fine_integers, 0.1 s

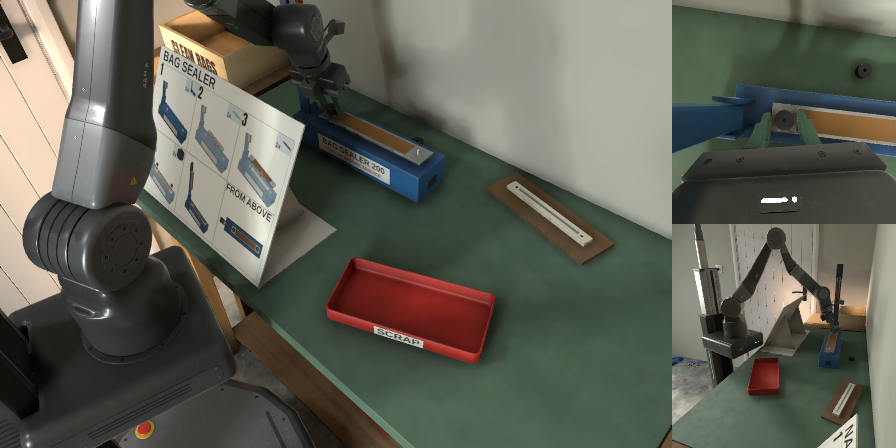R 571 287 100, 30 16 -94, 48 -88 0, 36. Base. Camera 144 -604 736, 29 64 -71, 87 -48 -7
57111,28694,10045,-29182,-7512,-5197,3579,0,0,0

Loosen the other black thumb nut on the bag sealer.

57133,28694,10072,-29201,-7494,-5160,2067,-8,5,1
